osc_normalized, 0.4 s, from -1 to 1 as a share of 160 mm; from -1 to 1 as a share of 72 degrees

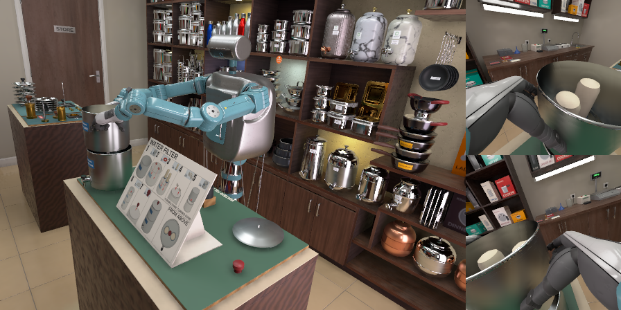R 662 -38 274, 17 84 -52, 98 -20 -1, 78, tips 12 -18 121, 15 107 123, 6 44 74. L 686 109 282, -12 -65 -75, -98 18 0, 74, tips 15 13 123, 16 -108 123, 6 -44 75. Base. Camera 896 1358 632, -52 -79 -34, -85 52 7

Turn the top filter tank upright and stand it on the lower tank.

[-0.036, -0.006, -0.026, 0.000, 0.000, 0.000, -0.30, 0.001, -0.008, -0.005, 0.001, 0.012, -0.002, 0.000, 0.000, 0.000, -0.038, 0.001, -0.029, 0.000, 0.000, 0.000, -0.22, 0.000, 0.000, 0.000, 0.000, 0.000, 0.000, 0.000, 0.000, 0.000, 0.000, 0.000, 0.000]
